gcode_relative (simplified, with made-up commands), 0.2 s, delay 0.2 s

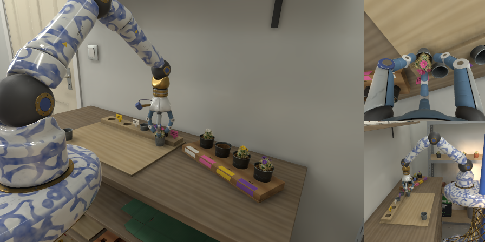R 552 16 72, -1 -1 -100, 85 53 -1, 43, tips 0 -29 147, 25 15 147, -26 15 147. Base. Camera -167 -523 435, 81 49 -33, 53 -84 5

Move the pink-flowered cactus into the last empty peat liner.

G91 G1 X0.0 Y0.0 Z0.0 A0.0 B0.0 C0.0 S34.0
M100 (thumb) 0.0 5.6 0.0
M100 (index) -4.2 -2.5 0.1
M100 (middle) 3.5 -2.6 0.1
